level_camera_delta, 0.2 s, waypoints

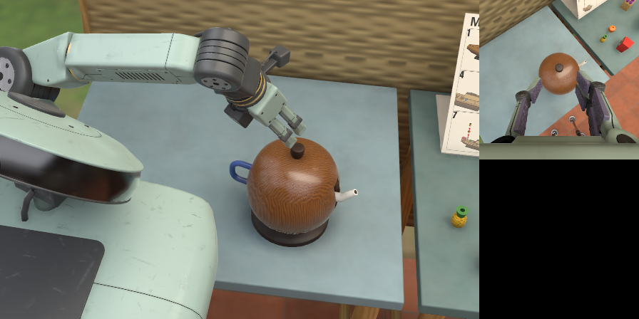R 83 841 869, 37 84 39, 72 0 -70, 61. Base. Camera 1147, 2 73 68, 100 -3 0

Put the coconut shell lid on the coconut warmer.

done
